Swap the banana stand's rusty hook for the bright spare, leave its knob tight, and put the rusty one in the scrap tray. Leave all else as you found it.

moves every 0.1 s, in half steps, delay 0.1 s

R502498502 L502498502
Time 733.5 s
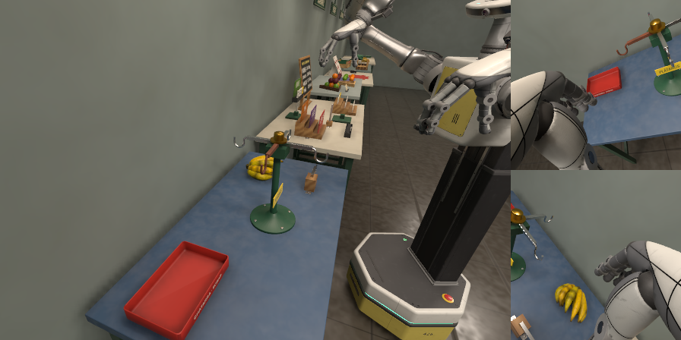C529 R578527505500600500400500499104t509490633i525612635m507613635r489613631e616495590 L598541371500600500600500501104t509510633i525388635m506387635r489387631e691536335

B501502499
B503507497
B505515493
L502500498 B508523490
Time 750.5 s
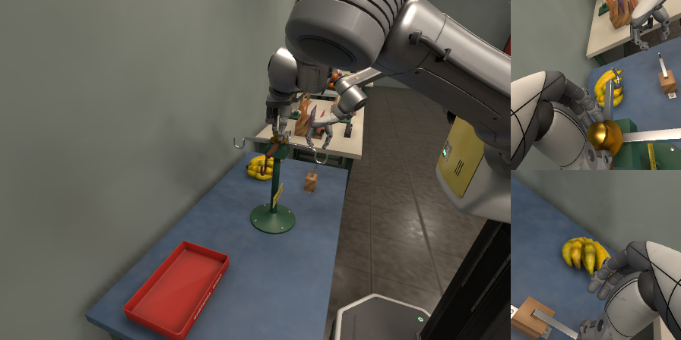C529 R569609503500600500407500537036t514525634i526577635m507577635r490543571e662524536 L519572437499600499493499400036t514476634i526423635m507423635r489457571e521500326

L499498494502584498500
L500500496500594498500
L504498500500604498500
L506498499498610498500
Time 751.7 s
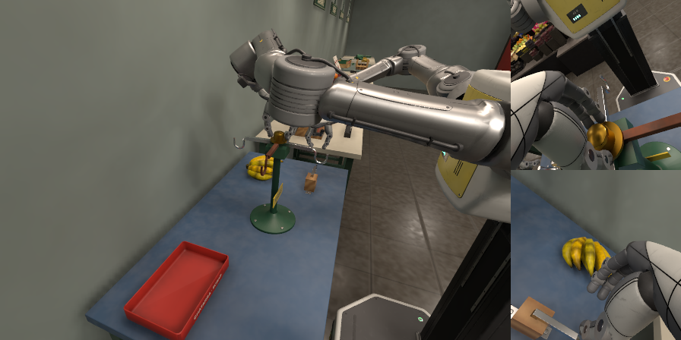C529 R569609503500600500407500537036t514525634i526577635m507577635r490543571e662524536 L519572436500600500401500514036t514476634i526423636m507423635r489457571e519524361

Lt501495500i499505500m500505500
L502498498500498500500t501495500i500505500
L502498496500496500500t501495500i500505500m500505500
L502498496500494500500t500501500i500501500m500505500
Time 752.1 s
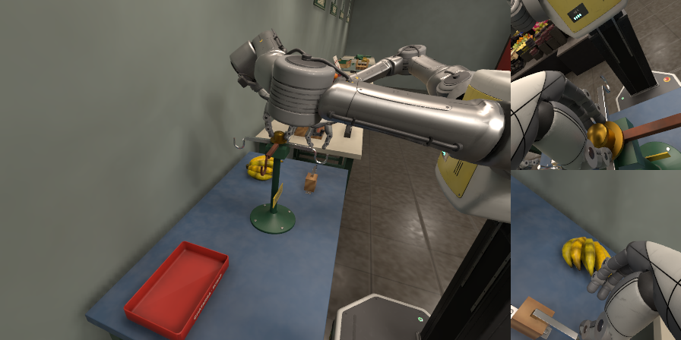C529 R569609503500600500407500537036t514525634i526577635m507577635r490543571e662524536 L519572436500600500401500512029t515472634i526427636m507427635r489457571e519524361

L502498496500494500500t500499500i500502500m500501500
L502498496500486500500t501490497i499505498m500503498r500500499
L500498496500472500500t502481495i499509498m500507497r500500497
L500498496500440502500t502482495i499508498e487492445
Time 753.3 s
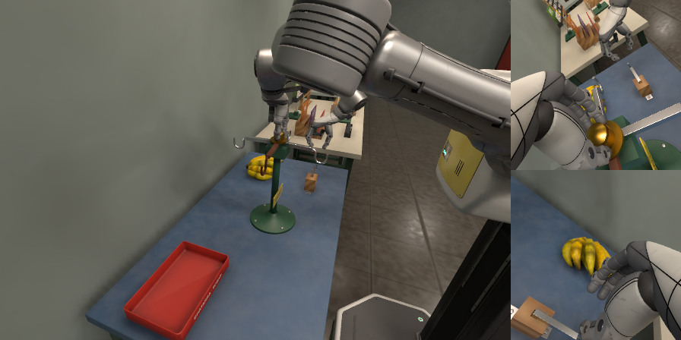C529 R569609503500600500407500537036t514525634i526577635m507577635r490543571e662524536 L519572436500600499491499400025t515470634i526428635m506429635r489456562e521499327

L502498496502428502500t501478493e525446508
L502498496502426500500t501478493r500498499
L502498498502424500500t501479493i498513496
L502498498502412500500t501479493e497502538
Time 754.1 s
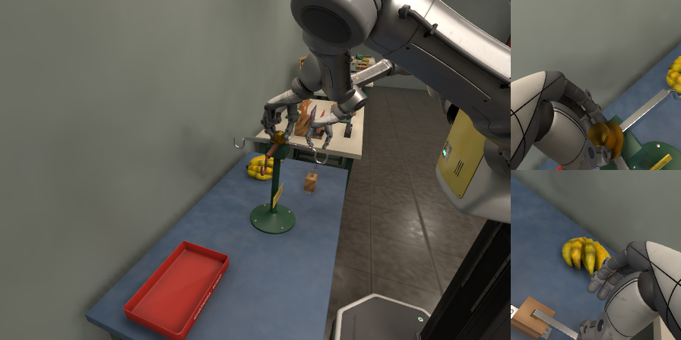C529 R569609503500600500407500537036t514525634i526577635m507577635r490543571e662524536 L519572436501600500595500468025t515471634i527429635m507430635r489453560e527489345

L500498498498388500500t501477493
L500496498498388502500t502477493i497511497
L500496498498394502500t502477493e536502597
L502496498498432500500t502477493i498511497
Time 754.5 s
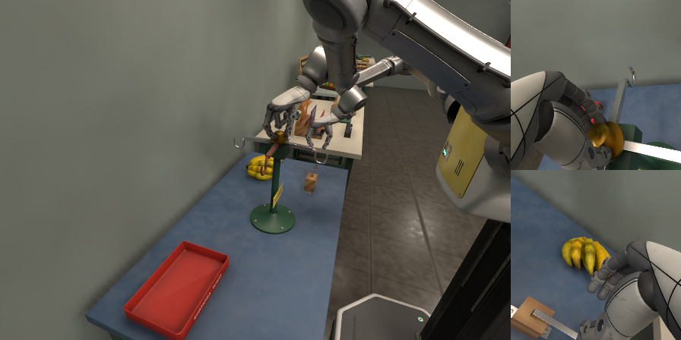C529 R569609503500600500407500537036t514525634i526577635m507577635r490543571e662524536 L519572436500600500592500540025t515471634i526429635m506430635r489453560e532487362

L502496496500472500500t502477493m500507497
Lt501477493
Lt501476493
Lt501481495i498509498m500506498
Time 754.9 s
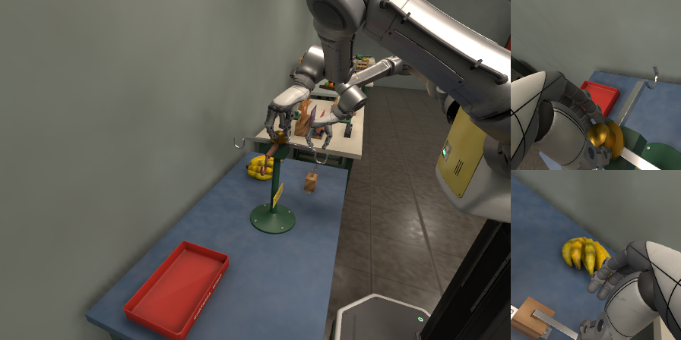C529 R569609503500600500407500537036t514525634i526577635m507577635r490543571e662524536 L519572436499600500581501559025t515471634i526429635m507430635r489453560e536487369

L500498498500502498500t500493498i499503499m500502499
L500498496500506498500t500501500i500500499m500500499
L500498496500516498500i500499500m500499500
L500498498500530498500
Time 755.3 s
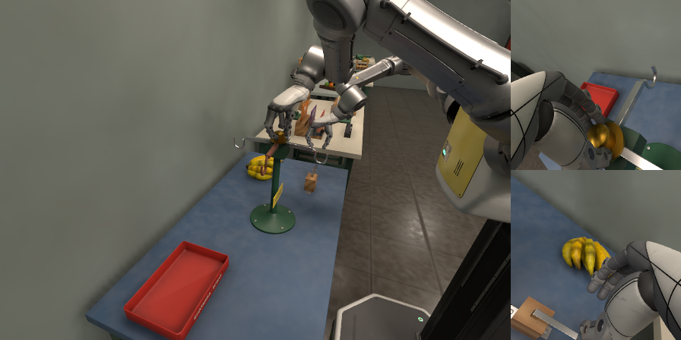C529 R569609503500600500407500537036t514525634i526577635m507577635r490543571e662524536 L519572436500600500584500554029t515474634i526428635m507429634r489453560e535487368

L502498498500562500500t500500499i500499500m500499500
L502498496500592500500t500501500i500497500m500497500e471500424
L501500494502608498500t499503500i500496500m500495500
L501500494502612498500t500503500m500496500e463520393
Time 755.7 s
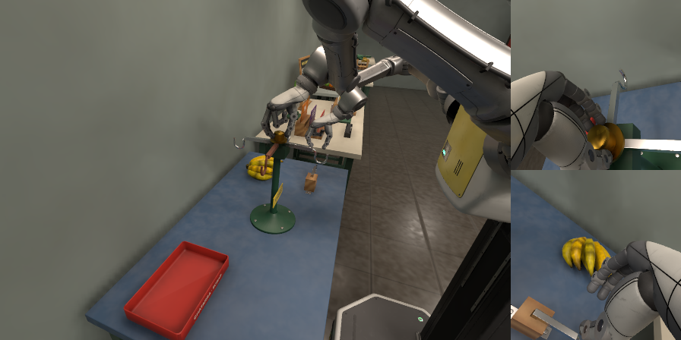C529 R569609503500600500407500537036t514525634i526577635m507577635r490543571e662524536 L519572436500600499600500496034t514475634i526425635m507426635r489453560e530487353

L504500496502612498500t500501500i500498500r500501502
L504498498502612498500r500502505
L502500498502612498500t500499500r500501506e482528411
L502500496502610498500t500499500r500501506
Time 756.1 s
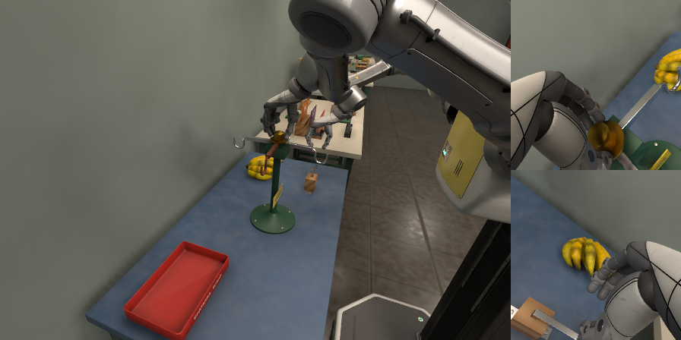C529 R569609503500600500407500537036t514525634i526577635m507577635r490543571e662524536 L519572436500600499572499430037t514477634i526424635m507424635r489455564e525492337

L502498496502596498500m500499501r500501505e507484469
L500496498502578498500r500502504
L500494500502568500500e500498502
L500498500502568500500e471562492
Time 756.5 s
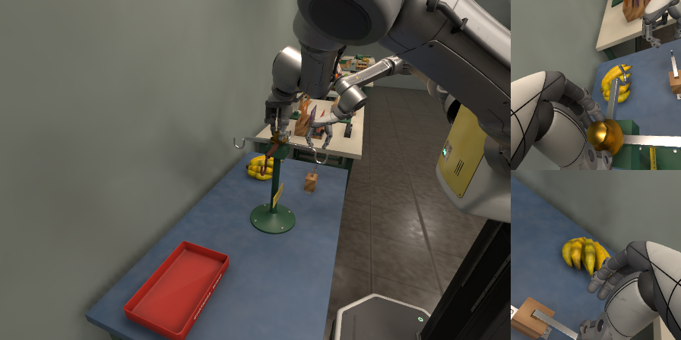C529 R569609503500600500407500537036t514525634i526577635m507577635r490543571e662524536 L519572436499600498512499401037t514476634i526423635m507423636r489457570e526489329

L500498498502574498500r500500501e451618490
L500498496500580498500
L500498496500590498500
L504498498500602498500
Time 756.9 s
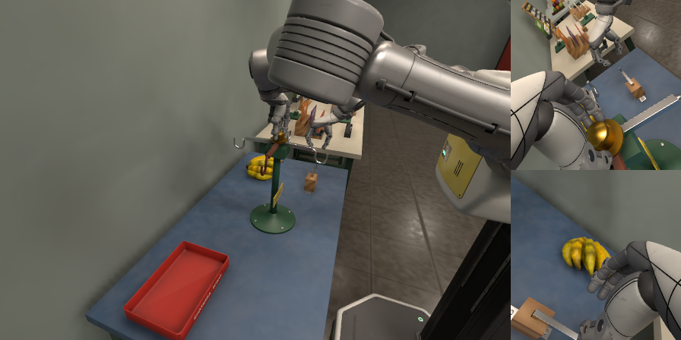C529 R569609503500600500407500537036t514525634i526577635m507577635r490543571e662524536 L519572436499600500448499415037t514476634i526423635m507423636r489457571e517512331

L506498499500610498500
L504498500498612498500e504548614
L502500498498612500500
L502498496498608500500e526506618
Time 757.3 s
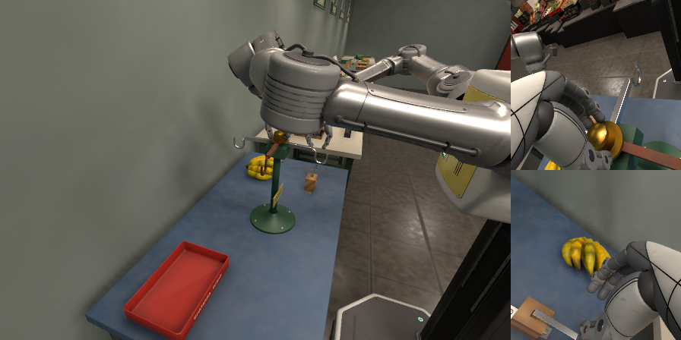C529 R569609503500600500407500537036t514525634i526577635m507577635r490543571e662524536 L519572436500600501405501470037t514476634i526423635m507423636r489457571e516522346

L502498496496574500500
L502496496496530502500
hold
hold
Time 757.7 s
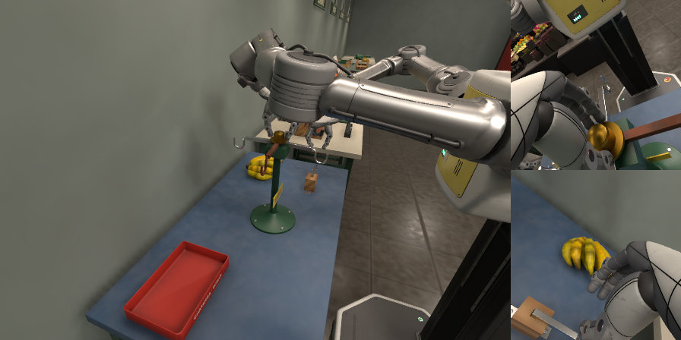C529 R569609503500600500407500537036t514525634i526577635m507577635r490543571e662524536 L519572436501600501401501514037t514476634i526423635m507423636r489457571e519523361

Lt500499500i500501500m500502500
Lt501495500i500505500m500505500
L502498500500496500500m500506500
Lt501495500i500505500m500506500
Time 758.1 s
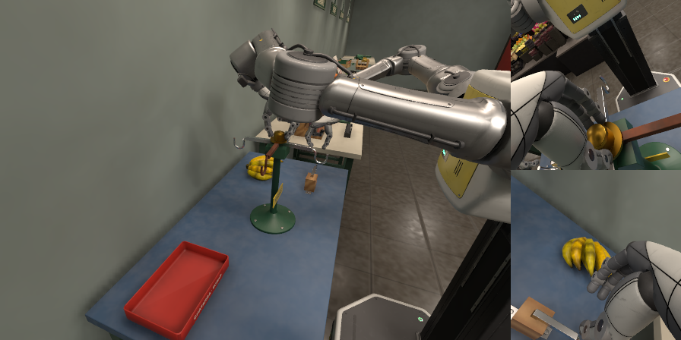C529 R569609503500600500407500537036t514525634i526577635m507577635r490543571e662524536 L519572436501600500401501513029t515473634i526427635m507427636r489457571e520522361

L502498496500496500500t500501500i500505500m500506500
L502500496500494502500t500495499i499503499m500503498
L500500496500486502500t501486496i499506498m500506497r500500497
L500498496500472500500t502477493i498509497m500509495
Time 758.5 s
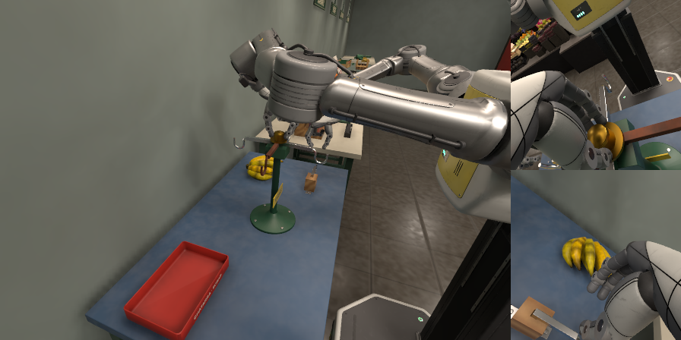C529 R569609503500600500407500537036t514525634i526577635m507577635r490543571e662524536 L519572436500600500400500507027t515472634i526429635m507429635r489457571e519522360

L500498496500438500500t502477493i498510497m500510496r500500497e487490445
L502498496502406500500t502478494i498511497m500511496r500500497
L501498494502392500500t502479494r500500497e489470393
L500498496502390500500t502479494r500500497
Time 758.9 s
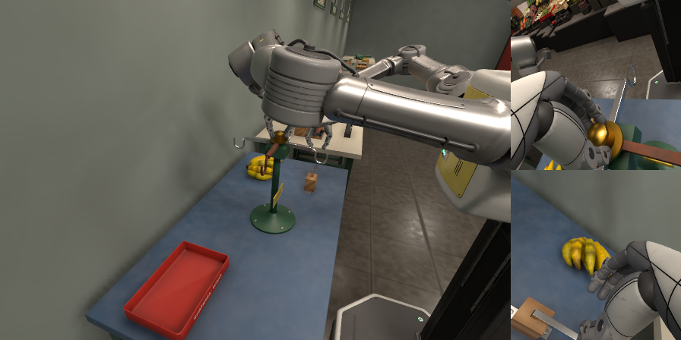C529 R569609503500600500407500537036t514525634i526577635m507577635r490543571e662524536 L519572436500600499415499448025t515470634i526429635m507429635r489457566e516518343

L500498496502390502500t502479494m499512496r500499497e511436413
L500498496502394502500t501479494r500499497
L500498496502408500500t501479494r500499497e531410461
L500498498504426500500t501479494e537406491
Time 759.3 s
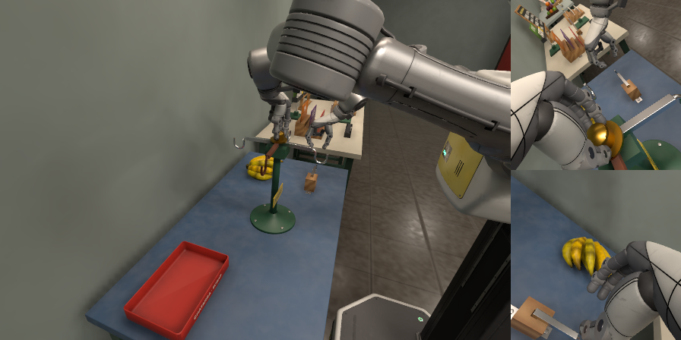C529 R569609503500600500407500537036t514525634i526577635m507577635r490543571e662524536 L519572436500600499468499405025t515470634i526429635m506429635r489456563e519506330

L500498496502434502500t501479494r500499498
L500498496500434502500t501478493m500510496e529440510
L502500496500432502500t501479493m500511496r500498499e504492500
L500498496502432502500t501478493
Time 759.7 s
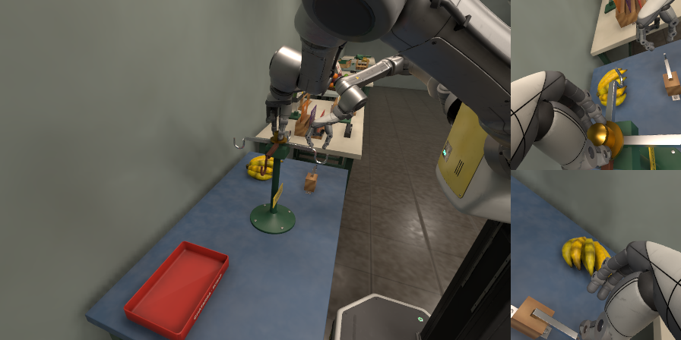C529 R569609503500600500407500537036t514525634i526577635m507577635r490543571e662524536 L519572436500600499525499403025t515470634i526429635m506429635r489454561e526489329

L500498496502424500500t501479494
L500498496500408500500t501479494
L500498498500394502500t501479493e508484576
L500498498500388502500t501479493
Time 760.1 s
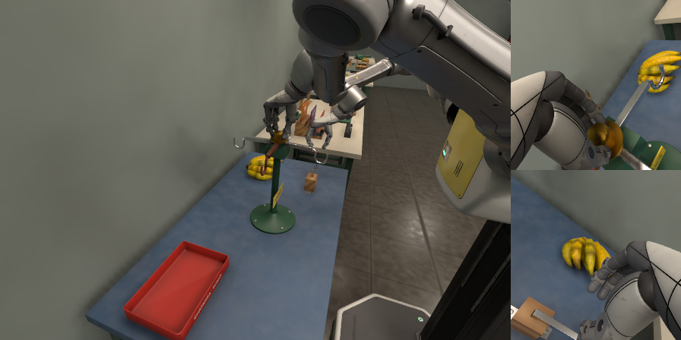C529 R569609503500600500407500537036t514525634i526577635m507577635r490543571e662524536 L519572436501600500573499431025t515470634i526429635m506429635r489453560e525491333

L500498496500388502500t501478493e531470608
L500498496498390500500t501478493m500510496
L500498496498390500500t501478493e540486611
L500498496498388500500t501477493
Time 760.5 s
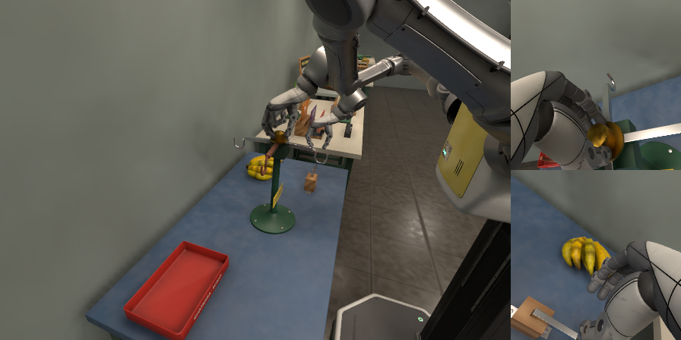C529 R569609503500600500407500537036t514525634i526577635m507577635r490543571e662524536 L519572436500600501598500518025t515471634i526430635m507430635r489453560e533484359

L502498496498406500500t501477493
L502498496498448500500t501477493
Lt501477493
L501498494500498500500t501477493
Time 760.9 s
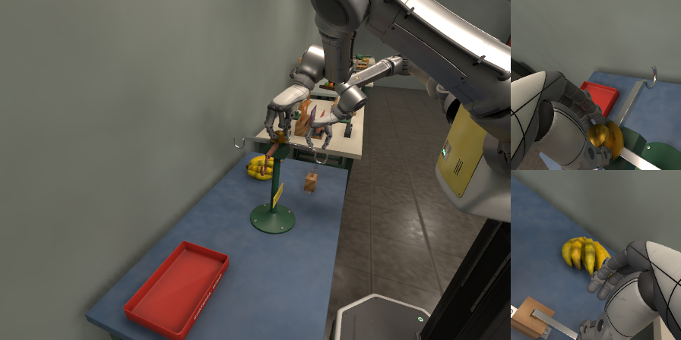C529 R569609503500600500407500537036t514525634i526577635m507577635r490543571e662524536 L519572436500600500581500558025t515471634i526430635m507430635r489453560e537485370

Lt501477493
Lt501477493
Lt500486497i499506499m500506498
L502498496500504500500t500498500i500501500m500501500
L502498496500510498500t500501500i500499500m500499500
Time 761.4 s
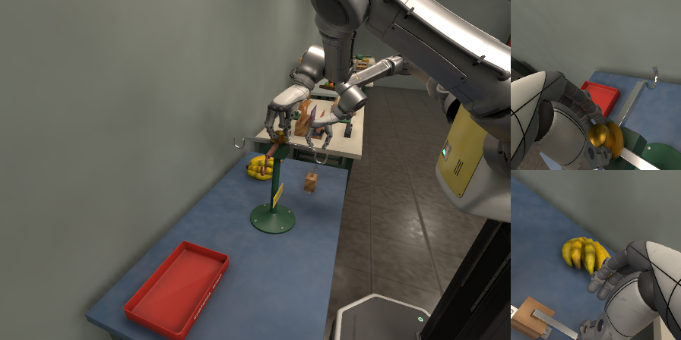C529 R569609503500600500407500537036t514525634i526577635m507577635r490543571e662524536 L519572436499600500582501558026t515472634i526430636m507430636r489453560e537485370

L502498496500520498500
L502498496500542498500t500500499i500499500m500499500e490496473
L502500496502574500500i500499500m500499500
L502500496502600500500t500503500i500496500m500495500
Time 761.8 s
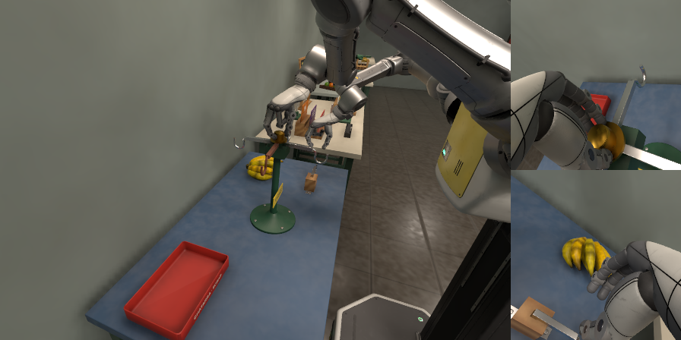C529 R569609503500600500407500537036t514525634i526577635m507577635r490543571e662524536 L519571436499600499596501528030t514475634i526428636m507428636r489453560e534484362

L502500496500610498500i500495500m500494500r500502504e461514399
L502500496500612498500m500496500r500503507
L502500498502612498500t500499500r500503507e467532392
L504500498502612498500t500499500r500501506
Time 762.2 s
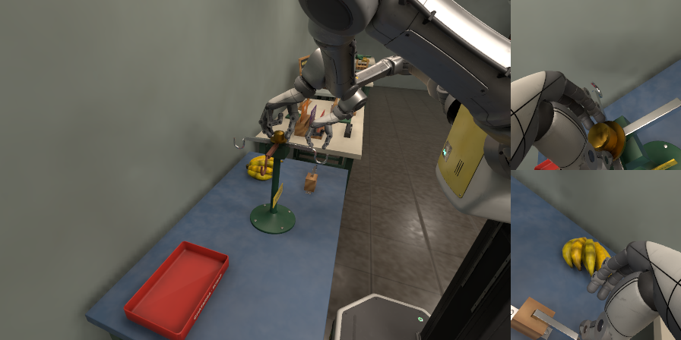C529 R569609503500600500407500537036t514525634i526577635m507577635r490543571e662524536 L519572436500600499586500449037t514477634i526423636m507423636r489456567e527488341

L504498496502612498500i499500500r500500504e485524419
L502498496502606498500e502496450
L500498496502588498500
L500496500504572498500r500500501
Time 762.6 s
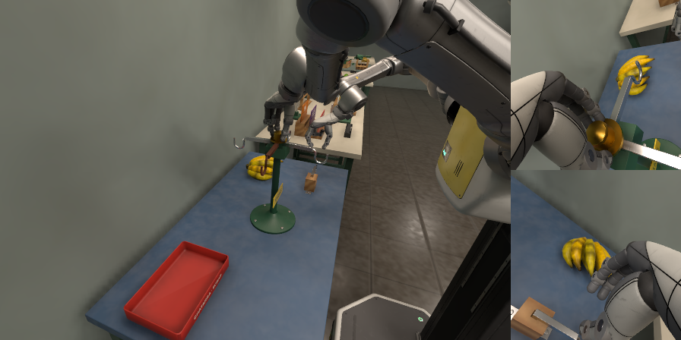C529 R569609503500600500407500537036t514525634i526577635m507577635r490543571e662524536 L519572436499600498527498404036t514476634i525423636m507423636r489456571e527488329

L500496502504566498500e486526495
L500496500502570500500e457590486
L500498496500576500500e445634491
L499500494500582498500e453632516
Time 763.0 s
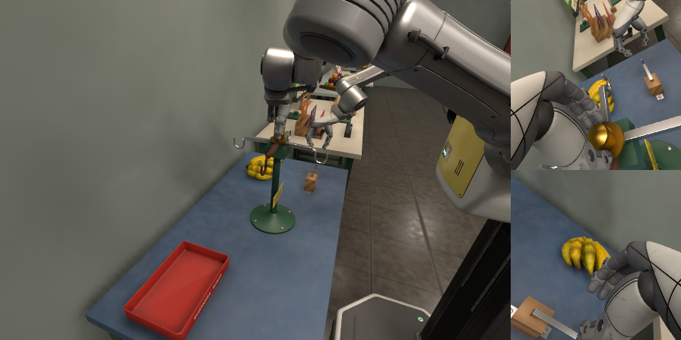C529 R569609503500600500407500537036t514525634i526577635m507577635r490543571e662524536 L519572437499600500482500402036t514476634i525423636m507423636r489456571e523496328

L502500496500594498500
L504498498500606498500
L504498500498612500500e495560609
L504498500498612500500
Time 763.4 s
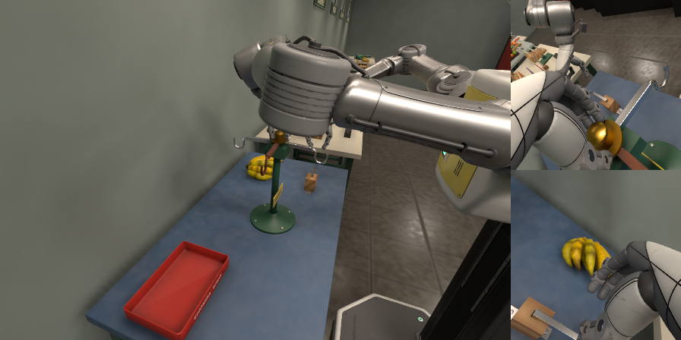C529 R569609503500600500407500537036t514525634i526577635m507577635r490543571e662524536 L519572436500600501415500448036t514476634i525423636m507423636r489456571e516521341

L502500498498610500500e521510623
L502500496496600500500
L502496496496560502500
L502498496496520502500
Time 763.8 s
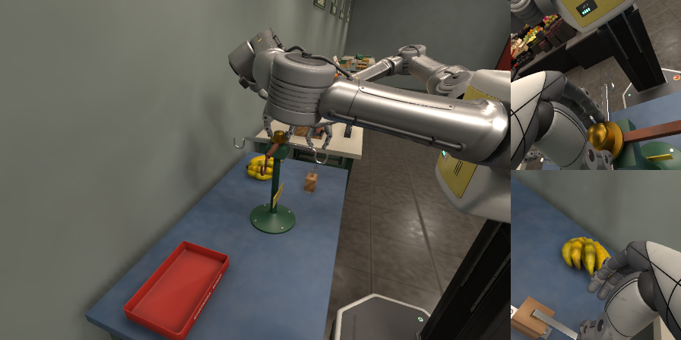C529 R569609503500600500407500537036t514525634i526577635m507577635r490543571e662524536 L519572437501600501401501510036t514476634i525423636m507423636r489456571e519523358

hold
hold
Lt500498500i500503500m500503500
L502500500500498500500t501495500i500505500m500506500
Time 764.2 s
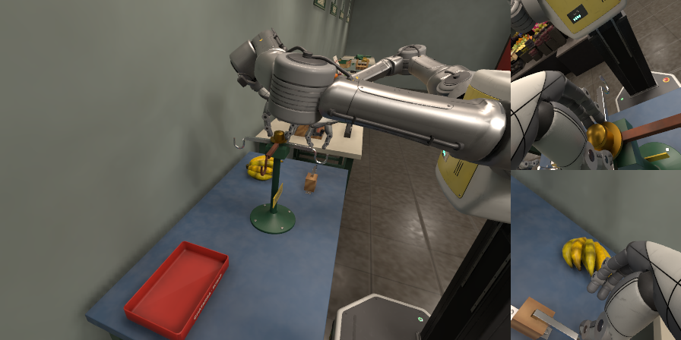C529 R569609503500600500407500537036t514525634i526577635m507577635r490543571e662524536 L519572436500600500401500513036t514476634i525423636m507423636r489456571e519523361

L502498498i500505500
L502498496500498500500t501496500i500506500m500506500
L502498496500496502500t500499500i500501500m500502499
L500498496500492502500t501491498i500504499m500505498r500500498
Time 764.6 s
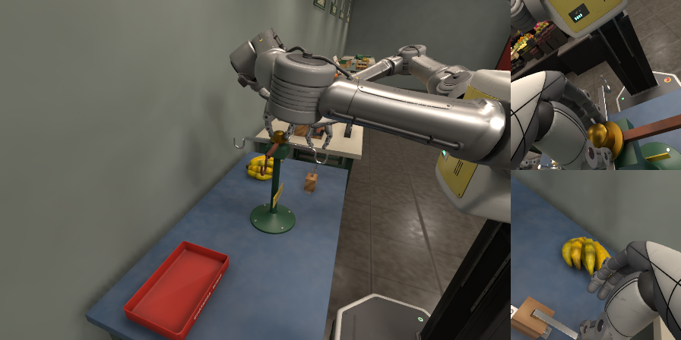C529 R569609503500600500407500537036t514525634i526577635m507577635r490543571e662524536 L519572436500600500401500511028t515473634i526428636m507428636r489456571e519523361

L500498496500486500500t502482495i499508497m500509496r500500497e499496492
L500498496502472500500t502477493i499511496m500512495r500500497
L500498496502438500500t502478493r500500497
L502498496500406500500t502478493i498512497m499513495r500500497e484484409
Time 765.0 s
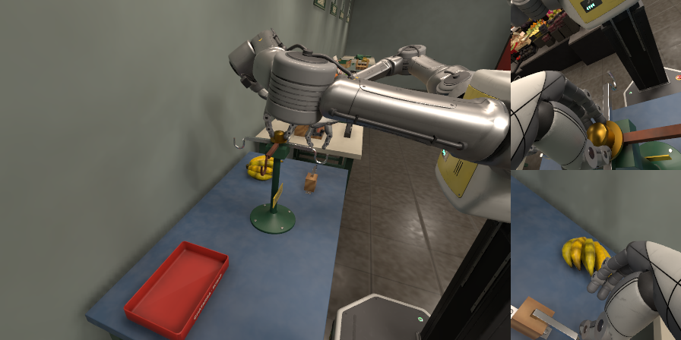C529 R569609503500600500407500537036t514525634i526577635m507577635r490543571e662524536 L519572437500600500401500486025t515470634i526429635m507429635r489456568e517522354

L501496494502392500500t502478493r500500497
L502496496502390500500t502479494r500500497e497458398
L500498496502390500500t502479494r500499497
L500498496502392502500t502478494m500512496r500499497e522416432
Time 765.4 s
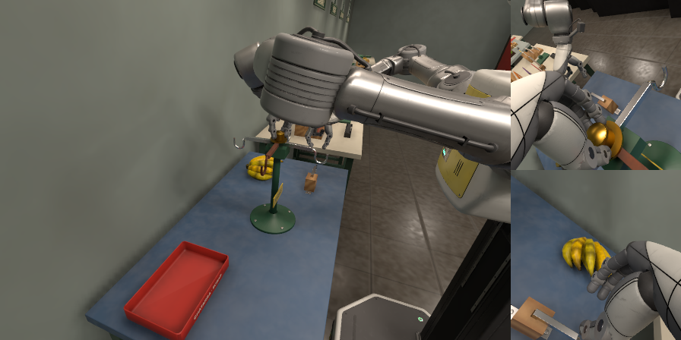C529 R569609503500600500407500537036t514525634i526577635m507577635r490543571e662524536 L519572436500600498442499418025t515470634i526429635m506429635r489456564e517512333

L500498496504406502500t502478493r500499497
L500498498504422502500t502478493r500499498e537404489
L500498496502430500500t502478493
L500498496502432500500t502478493r500498499e535428515
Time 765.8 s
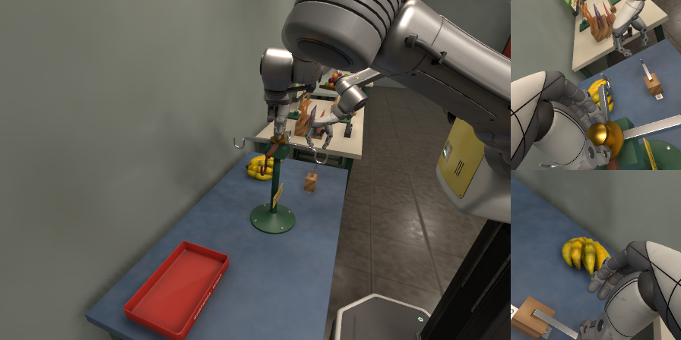C529 R569609503500600500407500537036t514525634i526577635m507577635r490543571e662524536 L519572436500600499502499400025t515470634i526429635m506429635r489455561e524492328

L502498496502434502500t502478493
L502498496500434502500t502478493
L500498496500424500500t502478493e494508523
L500498498502406500500t502478493
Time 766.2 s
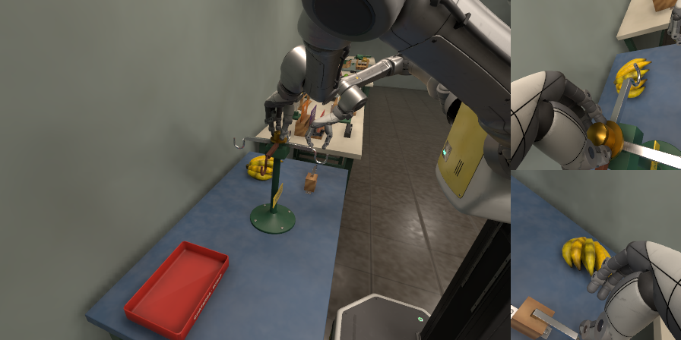C529 R569609503500600500407500537036t514525634i526577635m507577635r490543571e662524536 L519572436500600499545499411025t515470634i526429636m506429636r489453560e527488330

L500498498502394502500t502478493e513482577
L500498498500390502500t502478493
L500498498498388500500t502478493e536472611
L500498496498388500500t502478493m500510496
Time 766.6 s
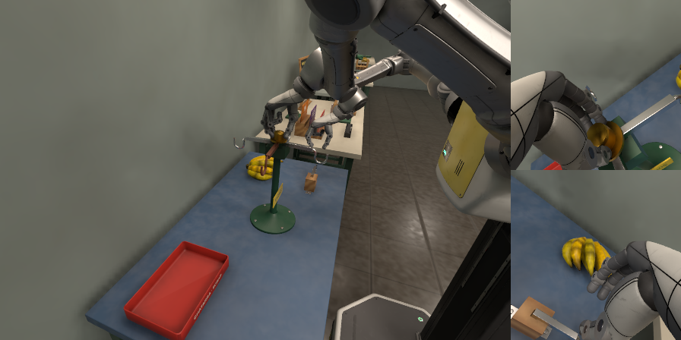C529 R569609503500600500407500537036t514525634i526577635m507577635r490543571e662524536 L519572436500600501595500469025t515471634i526430635m506430635r489453560e529485344

L500496496498388500500t502477493e542488611
L500496496498390500500t502477493
L502498496498410502500t502477493
L502498496498454500500t502476493i498510497
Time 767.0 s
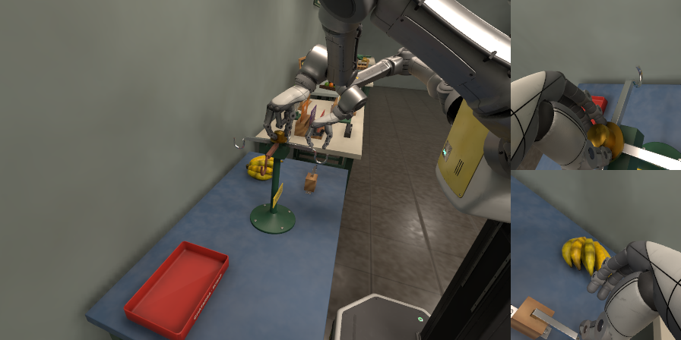C529 R569609503500600500407500537036t514525634i526577635m507577635r490543571e662524536 L519572436500600500585500553025t515471634i526431635m507430635r489453560e538483369

Lt502476493
L502498496500498500500t502476493
Lt502476493
Lt502476493
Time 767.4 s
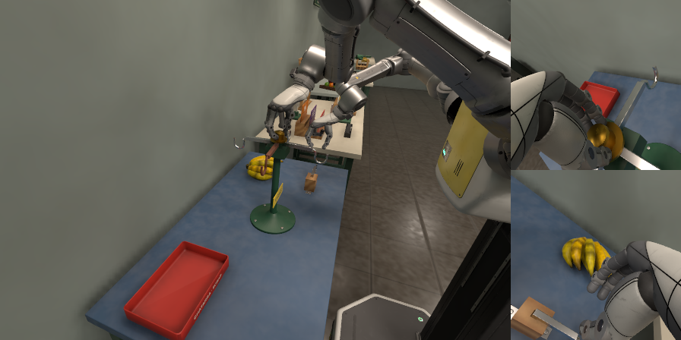C529 R569609503500600500407500537036t514525634i526577635m507577635r490543571e662524536 L519572436499600500581501558025t515471634i526430635m507430635r489453560e539483370

Lt501487497i499506498m500505498
L500498496500504498500t500499500i500501500m500501500
L500498496500510498500t500501500i500499500m500499500
L502498496500522498500
L502498498500544498500t500499500i500498500m500499500e490494473
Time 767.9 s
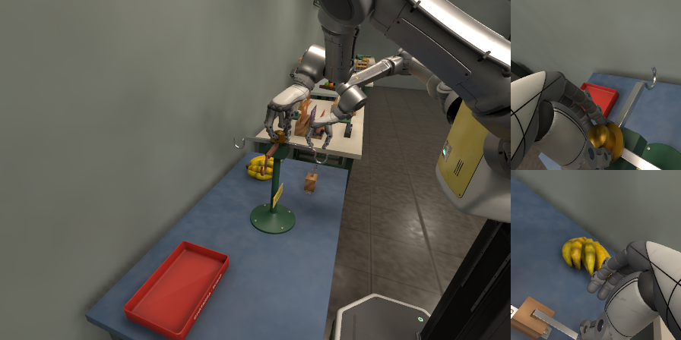C529 R569609503500600500407500537036t514525634i526577635m507577635r490543571e662524536 L519571436500600500584500554028t514474635i526430635m506429636r489453560e538483369

L502500498500578500500t500500499m500499500
L504500496500602500500t500503499i500495500m500495500
L503500494502610498500i500495500m500494500r500502505e461514399
L502498496502612498500r500503507
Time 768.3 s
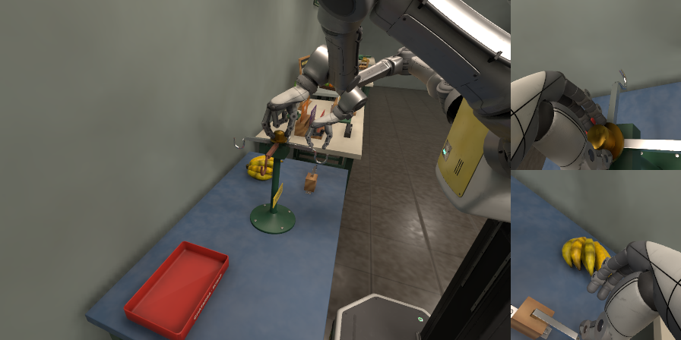C529 R569609503500600500407500537036t514525634i526577635m507577635r490543571e662524536 L519571436499600499600501496034t514476634i526426635m506426636r489453560e532483352

L504500496502612498500t500499501i499498500r500503507
L504500496502612498500r500501506e472534402
L502500496502612498500
L502498498502604498500t500499500e504492457
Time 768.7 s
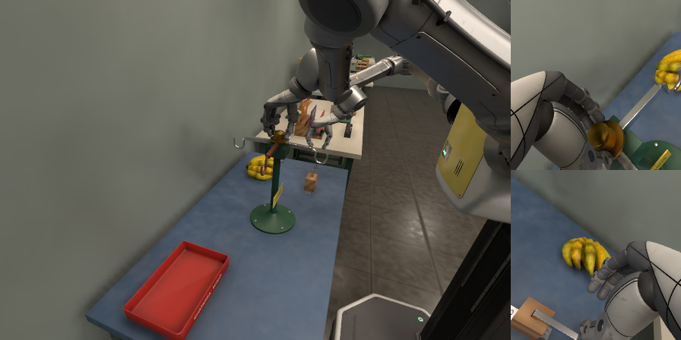C529 R569609503500600500407500537036t514525634i526577635m507577635r490543571e662524536 L519572436500600499572499431037t514476634i525423635m506423636r489457568e527488336

L502496498502584498500r500500501
L500494498502568500500
L498496500502562500500e484528495
L500498500502566498500e448600480
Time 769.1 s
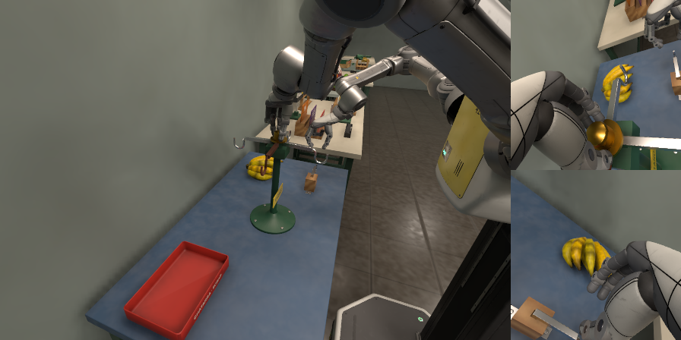C529 R569609503500600500407500537036t514525634i526577635m507577635r490543571e662524536 L519571436499600499509499400036t514475634i525423635m506423636r489456571e527487330

L502500496500574498500e436642483
L499500494500580498500e449638508
L502498496500592498500
L504498500500606500500
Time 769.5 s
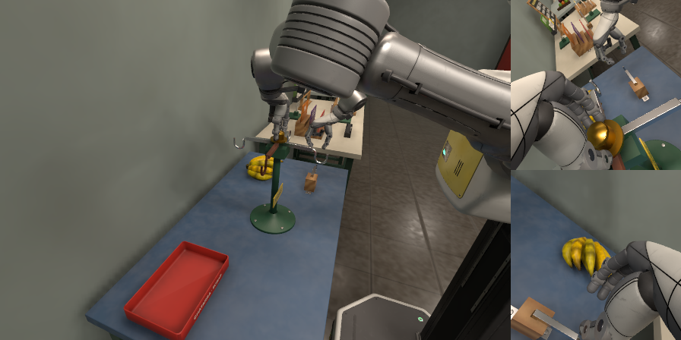C529 R569609503500600500407500537036t514525634i526577635m507577635r490543571e662524536 L519572436500600500461500408036t514475634i525423635m506423636r489456571e518508328

L504498500500612500500e493560603
L504498498498612498500
L502498498498612500500e519520623
L502500498498602500500e526504618
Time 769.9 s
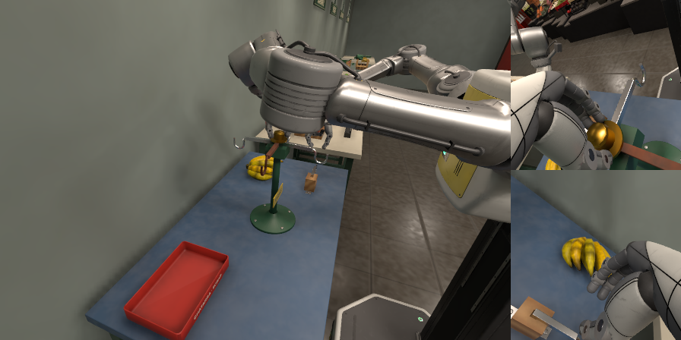C529 R569609503500600500407500537036t514525634i526577635m507577635r490543571e662524536 L519571436501600501403501475036t514475634i525423635m506423636r489456571e517522353

L502498498496564502500
L502498496496524502500
hold
hold
